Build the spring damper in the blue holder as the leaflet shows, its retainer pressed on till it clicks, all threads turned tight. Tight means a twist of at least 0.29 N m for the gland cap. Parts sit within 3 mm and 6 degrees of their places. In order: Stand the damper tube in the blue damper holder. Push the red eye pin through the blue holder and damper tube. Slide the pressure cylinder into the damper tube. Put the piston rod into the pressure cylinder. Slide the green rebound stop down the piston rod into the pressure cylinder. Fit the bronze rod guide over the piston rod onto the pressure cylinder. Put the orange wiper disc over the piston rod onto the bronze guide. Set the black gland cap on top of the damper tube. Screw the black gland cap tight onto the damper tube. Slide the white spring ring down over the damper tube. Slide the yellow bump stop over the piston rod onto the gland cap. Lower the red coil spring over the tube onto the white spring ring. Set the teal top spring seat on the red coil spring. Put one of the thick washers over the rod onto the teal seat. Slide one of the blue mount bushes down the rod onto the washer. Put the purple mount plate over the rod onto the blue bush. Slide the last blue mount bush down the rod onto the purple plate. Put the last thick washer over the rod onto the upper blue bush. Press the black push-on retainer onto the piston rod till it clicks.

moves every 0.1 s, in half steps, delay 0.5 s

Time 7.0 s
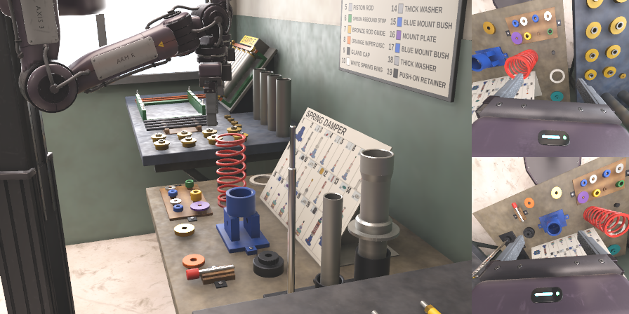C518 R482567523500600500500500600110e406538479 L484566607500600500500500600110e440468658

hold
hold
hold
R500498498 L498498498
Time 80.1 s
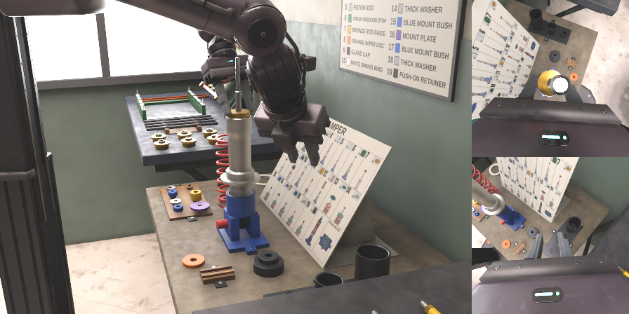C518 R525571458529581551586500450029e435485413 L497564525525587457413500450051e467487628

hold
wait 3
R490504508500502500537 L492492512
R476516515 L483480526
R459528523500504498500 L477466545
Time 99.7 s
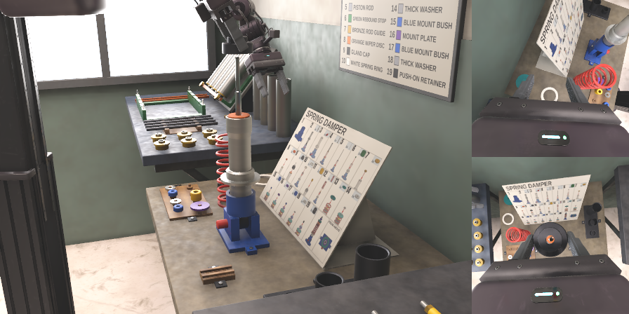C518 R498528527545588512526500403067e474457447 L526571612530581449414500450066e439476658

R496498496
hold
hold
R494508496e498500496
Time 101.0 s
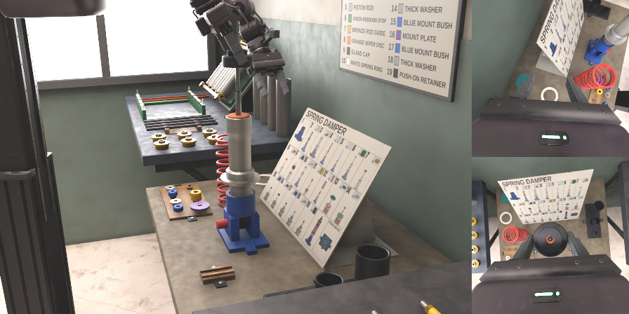C518 R497538526545588512526500403067e474457448 L526571612530581449414500450066e439476658

R496554498
R496538498
R496518498
hold
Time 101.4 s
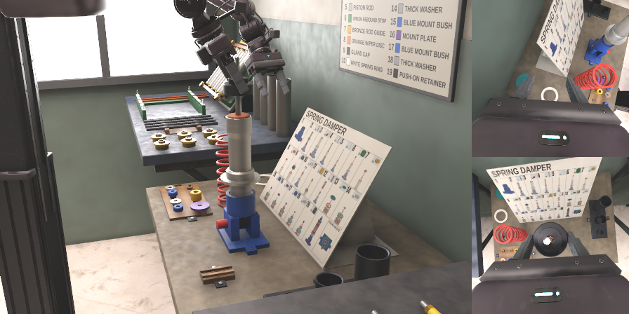C518 R497554526545588512526500403067e474467448 L526571612530581449414500450066e439476658

hold
hold
R496496496500516498500
R496496496500530498500
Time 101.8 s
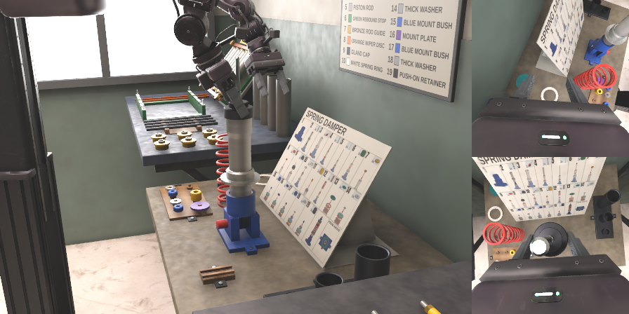C518 R497565526545588513526500403067e474472448 L526571613530581449414500450066e439476658

R498498498498532500500
R498500498498528500512
R496498496500516500500
hold
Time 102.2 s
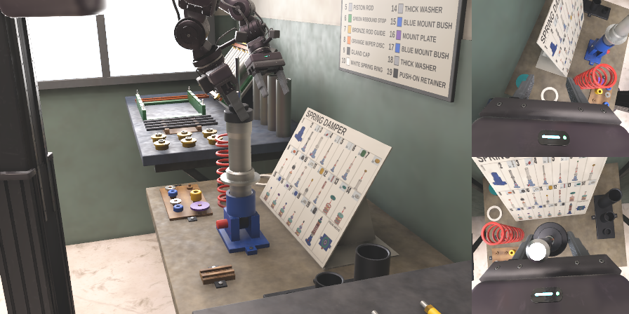C518 R497566526545588512524500403067e474473450 L526571612530581449414500450066e439476658

hold
hold
hold
R498500498500496500500
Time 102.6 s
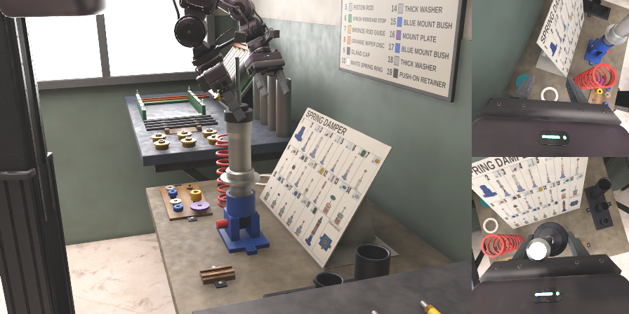C518 R497566526547588501502500400067e476476456 L526571613530581449414500450066e439476658

R500500500500474500500
R498498500500450500500e485468444
R496498498500432500500e480450435
R496498500502420500500
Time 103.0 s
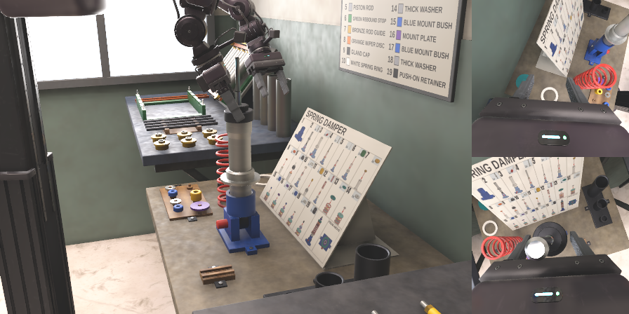C518 R497566526547588501502500400079e476476457 L526571612530581449414500450066e439476658

R496498502502410500500
R494498502502404500500
R496496502502400500500
R496498502502400500500
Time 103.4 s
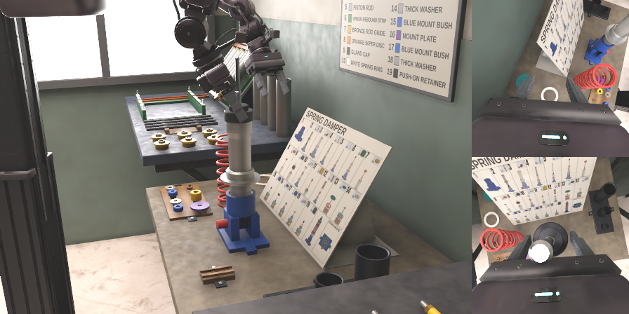C518 R497566526545589512528499404079e473470447 L526571613530581449414500450066e439476658

R494498502502400500500e506496508
R494498500502402500500
R492498498500402500500
R494498498500402500500
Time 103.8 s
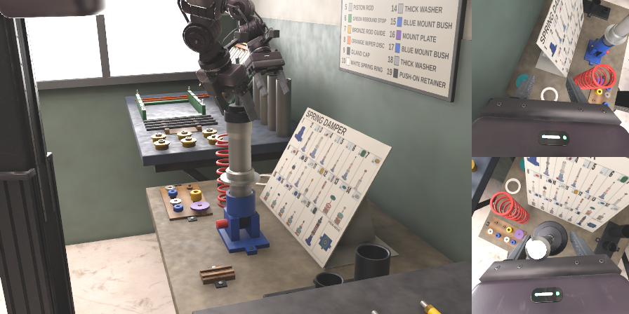C518 R497566526526589538583500444079e468463436 L525571612530581449414500450066e439476658

R494498498500404500500
R494498496500408500500
R494498496500420500500
R494498496500436500477
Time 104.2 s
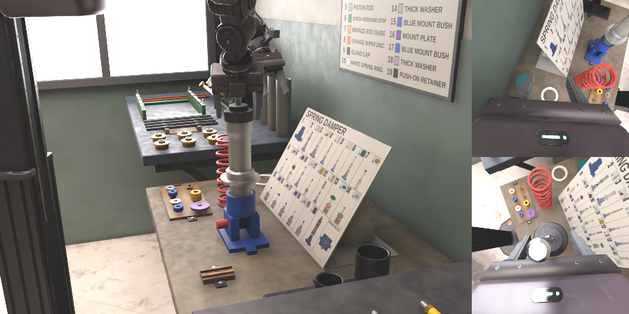C518 R496566527492588546599500517079e471460442 L526571612530581449414500450066e439476658

R496498496500460500500
hold
hold
R496498496500500500500
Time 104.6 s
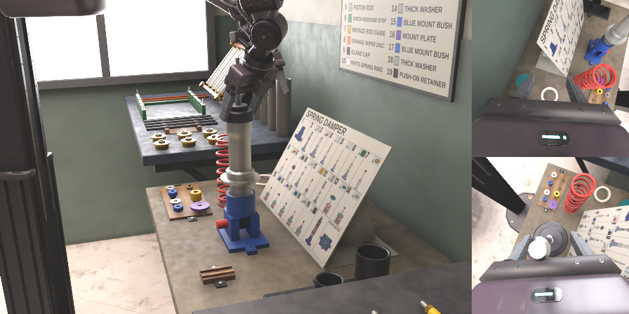C518 R496566527464588530563500578079e479454463 L526571613530581449414500450066e439476658

hold
hold
hold
R498500498500524500500
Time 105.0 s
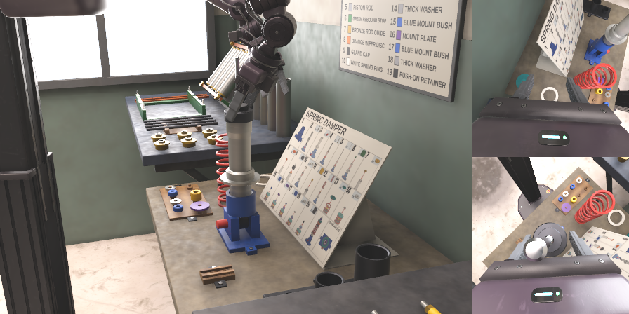C518 R495566526457588520542500591067e480452470 L525571613530581449414500450066e439476658

R498500498500548500500
R498500498500566500500
R500500498500578500500
R500500498500584500500
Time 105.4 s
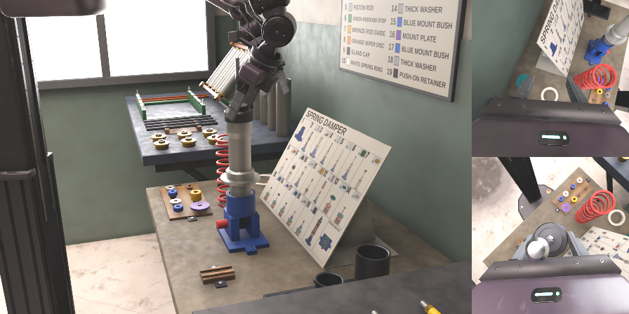C518 R495566526457588520542500591068e480452470 L526571612530581449414500450066e439476658

R500500498502586500500
R500500498502586500500
R500500498502586500500e471526447
R500500496500586500500
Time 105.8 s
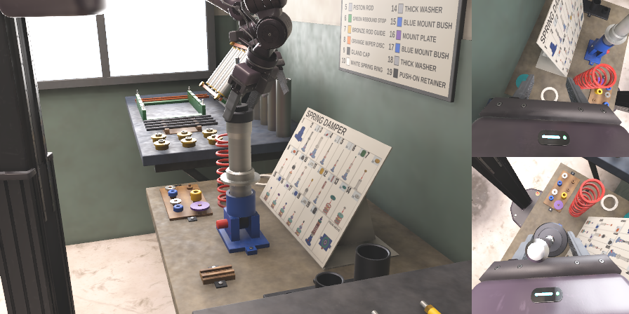C518 R496566527469589534574500567068e476457453 L526571612530581449414500450066e439476658

R500500496500586500500
R500500496500586500500
R500500494500586500500
R498500494500586500500e517524528
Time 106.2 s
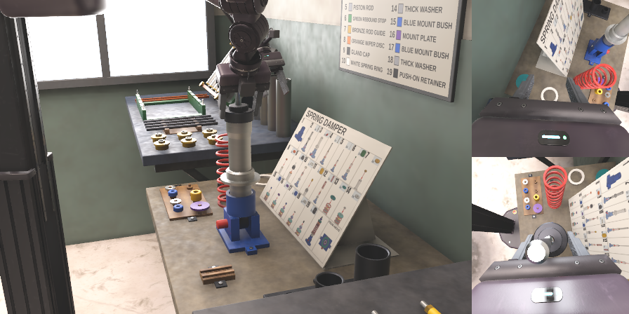C518 R496566527496588547600500508068e468463437 L526571612530581449414500450066e439476658

R498502494500584500500
R498502494500582500500
R496502494500578500500
R496500494500568500500e530534577
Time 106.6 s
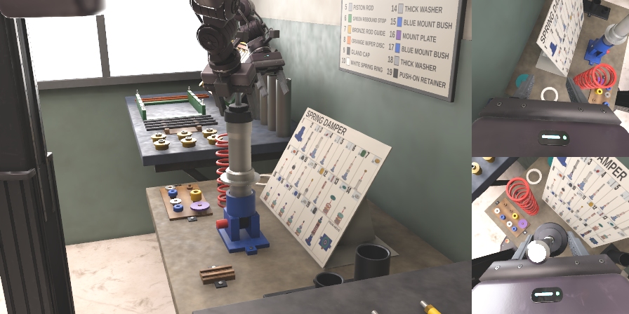C518 R497566527526588539583500445067e466469434 L526571612530581449414500450066e439476658

R496500496500552500511
R496500496500528500500
R496500496500510500500
hold
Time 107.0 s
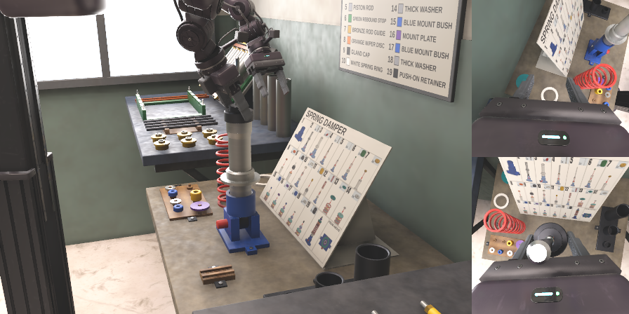C518 R498566526544588516533500406068e472476446 L526571613530581449414500450066e439476658

hold
hold
R498500502500496500500
R496500502500474500500
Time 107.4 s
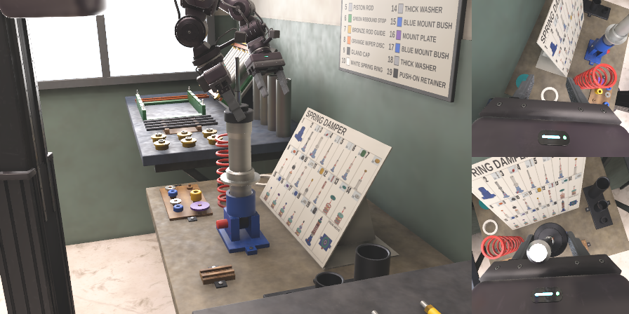C518 R498566526547588501502500400071e475479455 L526571613530581449414500450066e439476658

R496498500500448500500e483466442
R496498498500430500500
R496498498502420500500e470452429
R496496500502412500500
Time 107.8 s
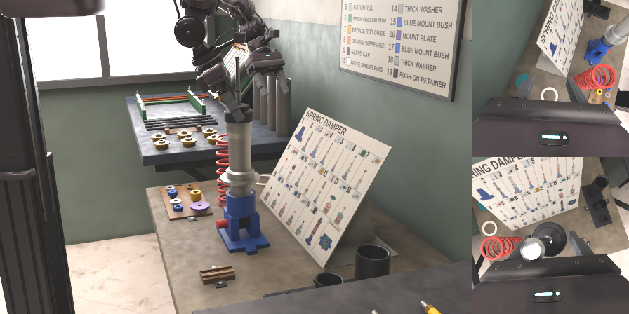C518 R497566526547588501502500400079e475480455 L526571612530581449414500450066e439476658

R498496504502404500500
R496498504502400500500
R496498502502400500500
R494498500502400500500
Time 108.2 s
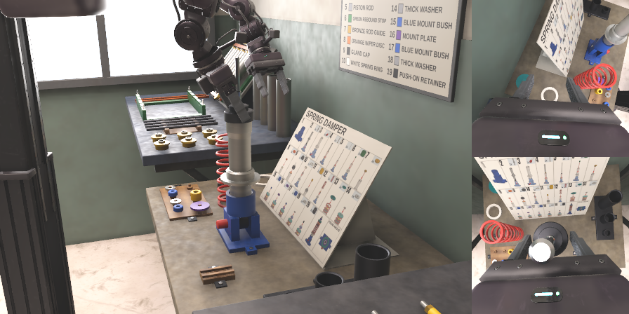C518 R497566526542589519542499409079e470471441 L526571612530581449414500450066e439476658

R494498500500400500500e529470543
R494498498500402500500
R494496498500402502500
R492498498500404502500
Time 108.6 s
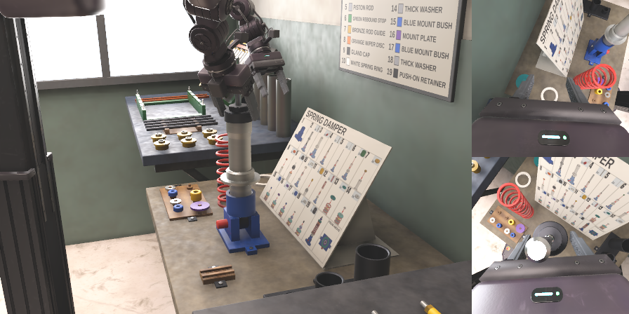C518 R497566527519589542592499461079e467464435 L526571612530581449414500450066e439476658

R494498498500408500500
R494498496500420500500
R494498496500436500477
R496498494500462500500
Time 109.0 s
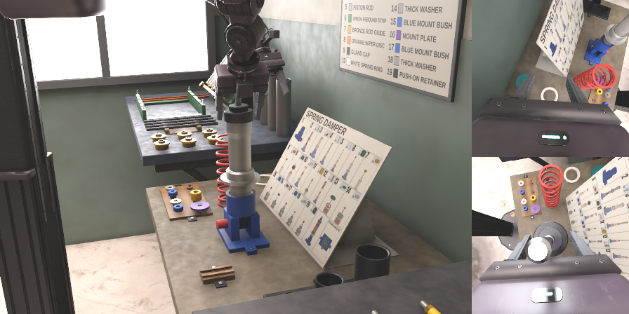C518 R496566527484588544594500535079e474458447 L526571612530581449414500450066e438476658

R496498496500486500500
hold
R498500496
hold
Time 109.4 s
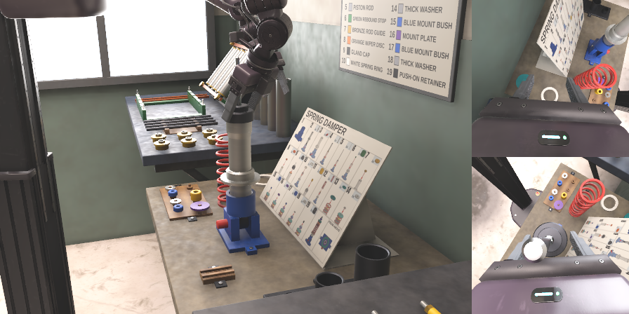C518 R495566527460588524552500585079e480452468 L526571613530581449414500450066e438476658

hold
hold
hold
R500500498500524500500
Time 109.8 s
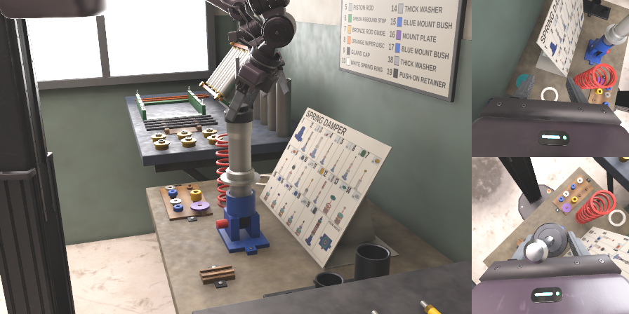C518 R495566526457588520542500591068e480452471 L525571612530581449414500450066e438476658

R500500498500548500500
R500500498500566498500
R500500498500578500500
R500500498502586500500
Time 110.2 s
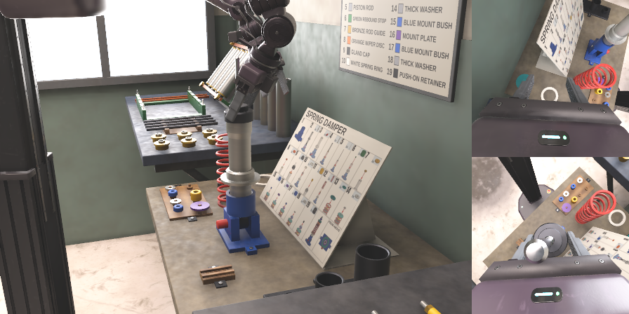C518 R495566526457588520542500591068e480452471 L525571612530581449414500450066e438476658

R502500498502588500500
R502500498500586500500
R500500496500586500500
R500500496500588500500
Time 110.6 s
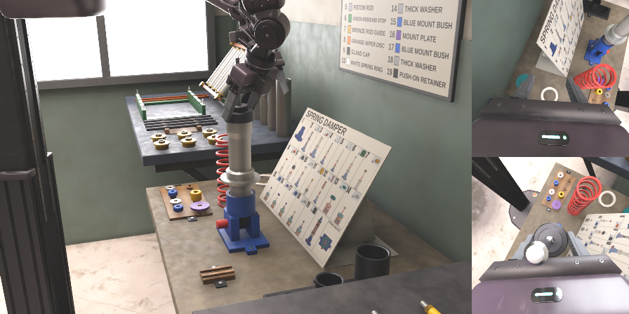C518 R495566527471588536579500562068e476456454 L526571612530581449414500450066e438476658

R500500496500588500500
R500500494500586498500e492526490
R500500494500586498500
R500502494500586500500
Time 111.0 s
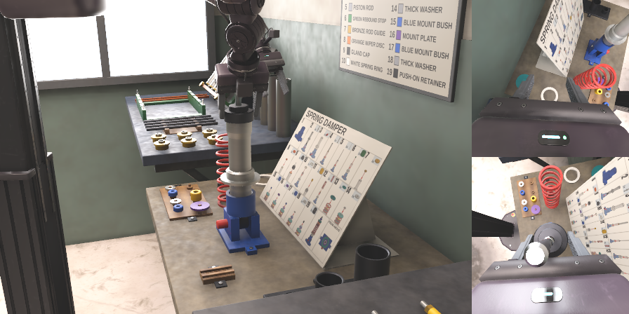C518 R496566527500589547600500500068e468463437 L525571612530581449414500450066e438476658

R498502494500586500500e527528545
R496502492500584500500
R496502494500580500500
R496500494498566500500
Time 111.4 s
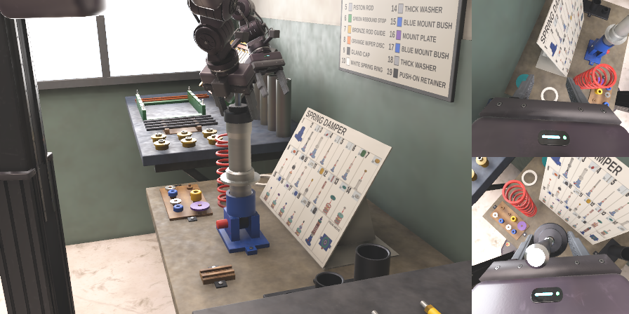C518 R497566527529588537579500438068e466469435 L526571612530581449414500450066e439476658

R494500496500552500511
R494500496500530498500
hold
R494500496500502500500
